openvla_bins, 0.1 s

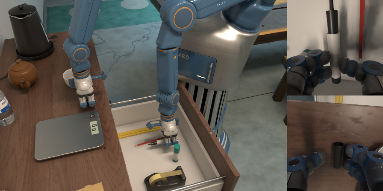R -219 11 979, 1 74 67, 28 64 -72, 30, tips 0 -27 115, 15 25 117, -15 25 117. L 104 187 1089, 5 84 54, -26 -51 82, 9, tips 0 16 107, 15 -16 109, -15 -16 109. Camera 919, -1 -74 -67

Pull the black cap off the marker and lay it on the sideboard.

129 121 121 128 128 128 66 128 128 128 128 128 128 128 128 128 128 132 130 128 128 128 0 128 128 128 128 128 128 128 128 128
